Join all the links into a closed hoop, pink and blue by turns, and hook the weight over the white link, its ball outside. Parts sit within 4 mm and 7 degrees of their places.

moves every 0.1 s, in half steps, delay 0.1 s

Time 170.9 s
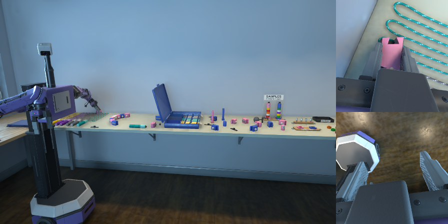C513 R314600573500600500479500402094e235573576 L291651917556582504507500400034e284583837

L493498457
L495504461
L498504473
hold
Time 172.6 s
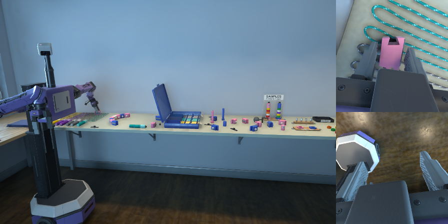C513 R314600573500600500479500402094e235573576 L289652910526597502507500400049e301567836

L497498503498502559500
hold
hold
hold
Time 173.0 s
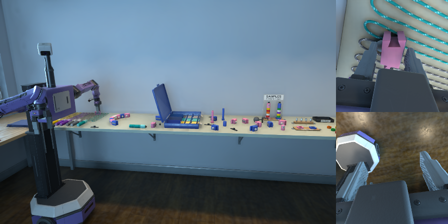C513 R314600573500600500479500402094e235573576 L289652911501600501507500400049e305564835

hold
hold
L499500498500500500460
L499500498500500500460
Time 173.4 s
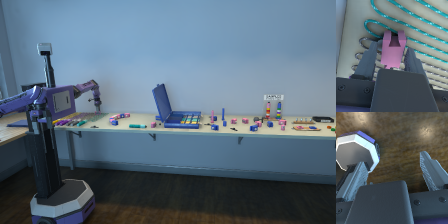C513 R314600573500600500479500402094e235573576 L289652911500600500507500400035e305564835

L500500500500500500465
L500500500
L500494500
L499468498
L504436494
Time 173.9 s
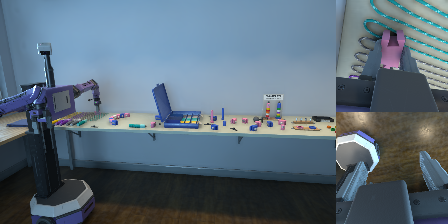C513 R314600573500600500479500402094e235573576 L289651910500600500507500400034e306563835

L521414472500502500500
L542412440498506501500
L569434403498510501500
L588464376498514501500
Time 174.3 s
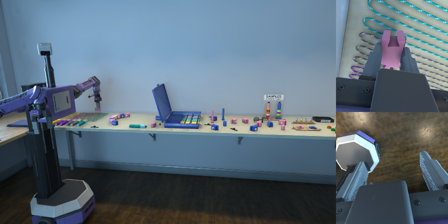C513 R314600573500600500479500402094e235573576 L294637903500600501504501400034e315551828

L601486360498516501500e596418396
L605496354498516501500e589430388
L605498354498516501500e578440384
L604498352498516501500e566444380
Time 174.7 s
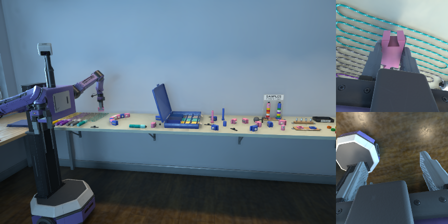C513 R314600573500600500479500402094e235573576 L311635881500600501496501400034e331538810

L604498352498518501500e555450376
L604498352498518501500e546456373
L605496354498518501500e536464371
L605496354498516501500e525470371
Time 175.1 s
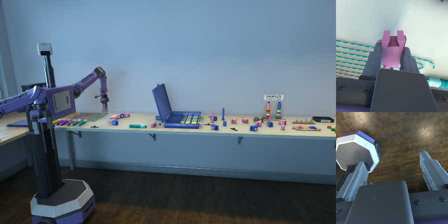C513 R314600573500600500479500402094e235573576 L328635857500600501486501401034e339530789

L602498353497516499500e516476370
L602498353497516499500e508480371
L602498353497516499500e500486373
L605496354498516501500e493490376
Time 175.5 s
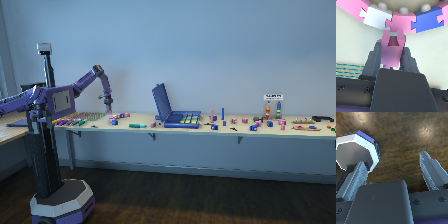C513 R314600573500600500479500402094e235572576 L345634833500600501477501403034e341526768

L605498354498516501500e486496380
L605498354498516501500e480502387
L603498355498516501500e476506398
L599498361498516501500e470496426
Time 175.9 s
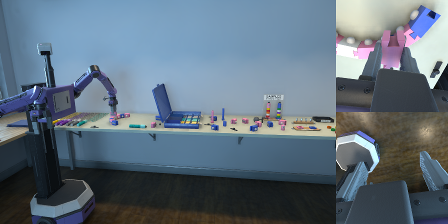C513 R314600573500600500479500402094e235573576 L362633810500600501468501405034e339526748

L586498377497514499500e470484458
L570496402497512499500e473476487
L546496438e483482500
L524498469e491488504
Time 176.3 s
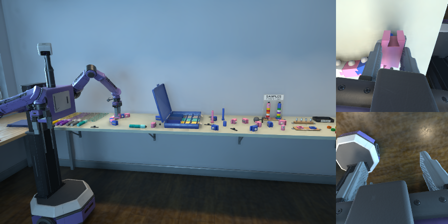C513 R314600573500600500479500402094e235573576 L374633793499600500462500408034e334524743

hold
L503500497
hold
hold
L500522500
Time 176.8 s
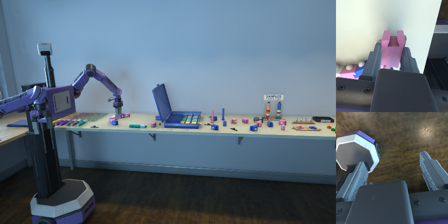C513 R314600573500600500479500402094e235573576 L376633791500600500461500408034e334523743

L500544500500502500500
L500554500
L501552502
L500548500
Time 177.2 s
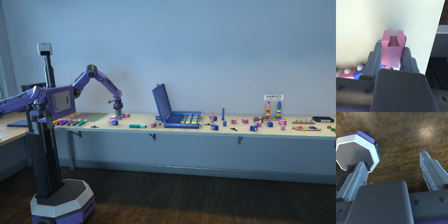C513 R314600573500600500479500402094e235573576 L376639791499600500461500408034e338526746

L498550501
L500554500e526528511
L500554500e526532511
L500540500
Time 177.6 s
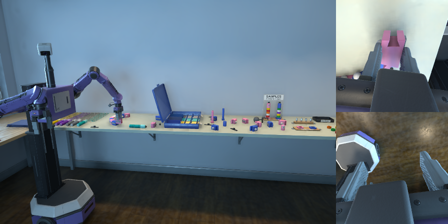C513 R314600573500600500479500402094e235573576 L376648791500600500461500408034e342531748

hold
hold
hold
L498502501500500500500
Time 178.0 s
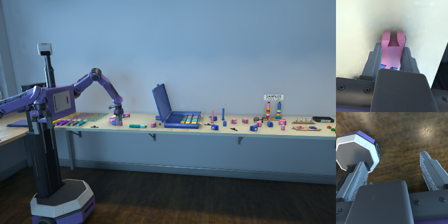C513 R314600573500600500479500402094e235573576 L376651791500600500461500408034e343532748

hold
hold
hold
L500502500500500500515
hold
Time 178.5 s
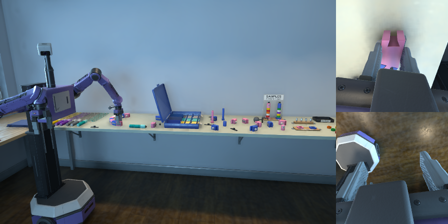C513 R314600573500600500479500402094e235573576 L375652791500600500461500408049e343532749

hold
hold
Le500492515
Le495476545
Le490466571
